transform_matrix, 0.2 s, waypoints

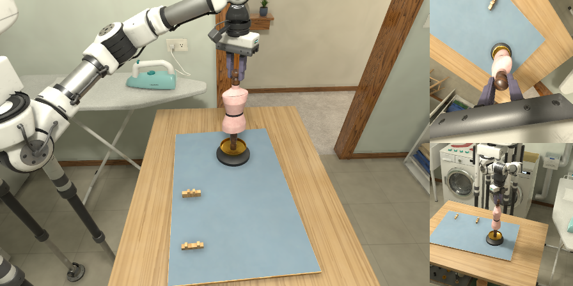R 737 298 341, 0 1 -100, -87 49 0, 26. Base. Camera 728 -407 680, -6 75 -65, 100 7 -2
matrix: -0.487 -0.874 0.003 0.737 -0.874 0.487 0.007 0.298 -0.007 0.001 -1.000 0.341; gripper: 0.026
base: 0.000 0.000 0.000

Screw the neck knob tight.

matrix: -0.872 -0.489 0.005 0.738 -0.489 0.872 0.004 0.298 -0.006 0.001 -1.000 0.341; gripper: 0.000
